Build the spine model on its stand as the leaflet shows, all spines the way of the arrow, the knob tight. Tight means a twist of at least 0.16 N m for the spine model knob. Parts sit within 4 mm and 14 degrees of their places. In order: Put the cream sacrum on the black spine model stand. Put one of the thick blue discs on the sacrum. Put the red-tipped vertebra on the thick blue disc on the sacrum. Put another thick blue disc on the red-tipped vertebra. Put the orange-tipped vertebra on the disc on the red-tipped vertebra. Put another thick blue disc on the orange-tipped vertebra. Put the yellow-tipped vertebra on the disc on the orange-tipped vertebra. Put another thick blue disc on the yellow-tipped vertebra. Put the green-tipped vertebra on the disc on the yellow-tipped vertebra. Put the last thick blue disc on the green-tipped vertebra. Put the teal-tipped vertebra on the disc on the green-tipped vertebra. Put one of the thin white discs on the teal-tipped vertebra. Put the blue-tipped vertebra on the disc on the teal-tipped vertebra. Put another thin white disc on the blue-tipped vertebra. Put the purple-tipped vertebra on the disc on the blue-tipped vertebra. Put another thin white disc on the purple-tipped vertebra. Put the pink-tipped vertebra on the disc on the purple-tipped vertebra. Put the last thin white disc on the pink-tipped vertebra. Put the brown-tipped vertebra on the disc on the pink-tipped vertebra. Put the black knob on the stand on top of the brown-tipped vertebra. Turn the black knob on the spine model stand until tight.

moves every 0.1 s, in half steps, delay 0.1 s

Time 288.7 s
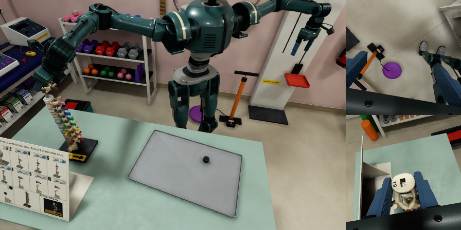C545 R378609395430571513519500598034e427569462 L683623503500600500413500451110e662578574

R502514499
R500518500
R500524500
R500526500
R502526499
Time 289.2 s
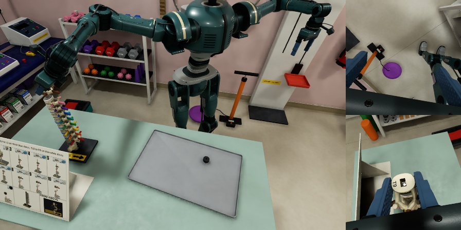C545 R378614395430570513519500598034e427570462 L683623503500600500413500451110e662578574

R502526499
R500524500
R500514500
hold
hold
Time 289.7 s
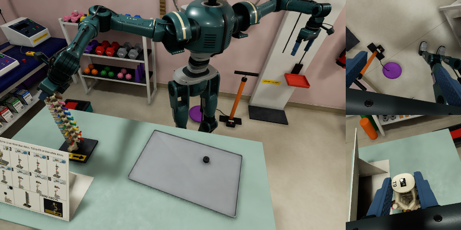C545 R378620395430570513519500598034e427571461 L683623503500600500413500451110e662578574

hold
R500502500500500500514
hold
hold
hold
R500498500
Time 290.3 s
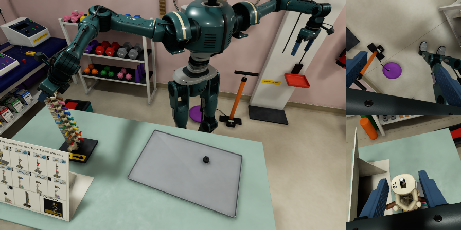C545 R378620395430570513519500598048e427571461 L683623503500600500413500451110e662578574

R511484500
R524468501500502500500
R541448500e500496506
R558434499e501496502
R579456491498494496500
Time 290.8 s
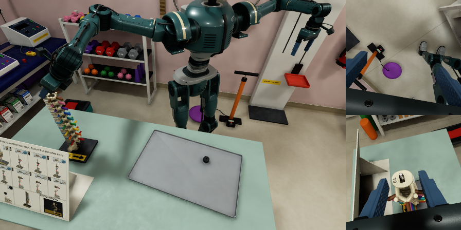C545 R385612395430571514519500598048e427570462 L683623503500600500413500451110e662578574

R596496481498486490500
R604530473499480483500
R607548470499476481500
R608558472499476481500
R609560475501478482500
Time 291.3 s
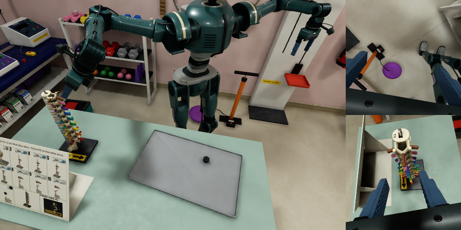C545 R410615389437578502504501600048e427572460 L683623503500600500413500451110e662578574

R608558478503478481500
R609558480501478482500
R610558482501478482500
R609558484503480481500e507526456
R607558485503480481500e510530452
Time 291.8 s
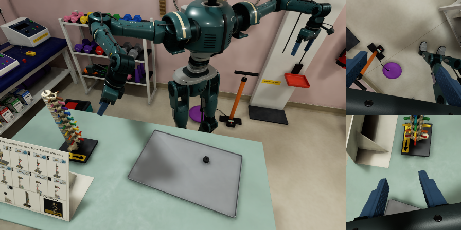C545 R439630383451587492484500599048e428577450 L683623503500600500413500451110e662578574

R607558487504480483500
R606558490505482485500
R607560492506482484500
R606560494506482484500
R606560494505482485500
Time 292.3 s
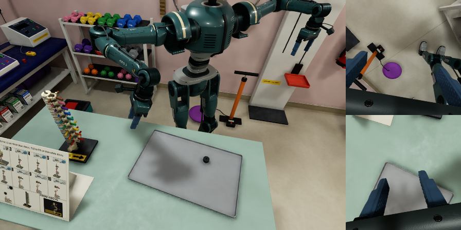C545 R467646380466593488467500594048e433585436 L683623503500600500413500451110e662578574

R607562496505482485500
R605562497506484484500
R603562498507484486500
R603562498505484487500
R604562499506484489500
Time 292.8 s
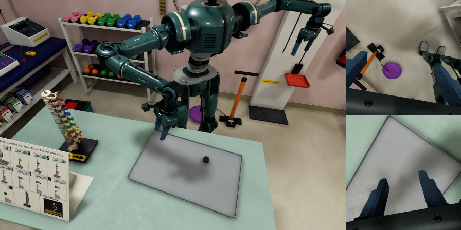C545 R495662378479597489453500588048e443597420 L683623503500600500413500451110e662578574

R604562499506484489500e560548451
R602562500508484488500e565542453
R602562500508482488500
R602564500506482489500
R602564500506484489500
